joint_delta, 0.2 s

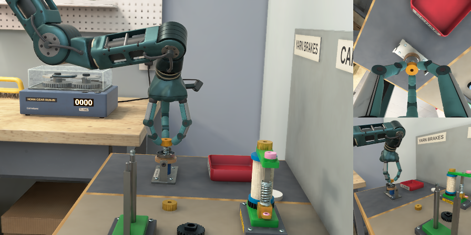R joints 34 28 73 41 -111 82, 475 -187 96, 0 0 -100, -25 -97 0, 28, tips 0 -23 153, 19 11 153, -20 11 153. Torso joints 811. Camera 105 -1197 365, 36 91 -20, 93 -36 3

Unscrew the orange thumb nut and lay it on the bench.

R506451581503607678504t500497499i502501499m497501499
